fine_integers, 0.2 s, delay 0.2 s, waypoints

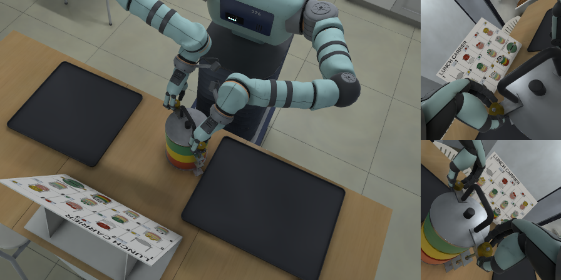R 524 -68 183, 0 0 -100, 98 -21 0, 27, tips 12 20 104, 20 59 105, 6 59 105. L 623 59 184, 0 0 -100, -93 36 0, 24, tips 14 -21 104, 20 -58 105, 5 -59 105. Base. Camera 1118 222 1125, -48 -13 -87, -40 91 8
52362,-6806,18332,24362,19774,-37,2671,1225,1954,10436,2025,5865,10521,592,5905,10511,62254,5936,18444,-17697,25944,67,2449,1445,-2114,10446,2018,-5772,10515,499,-5875,10514,0,0,0

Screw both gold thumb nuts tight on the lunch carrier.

52352,-7015,18276,22094,22387,-26,1883,1238,2349,10439,2041,5885,10542,522,5289,10519,62247,5860,18468,-22409,21920,-64,749,1312,-2778,10363,2018,-5372,10515,500,-5540,10445,-6,-6,4
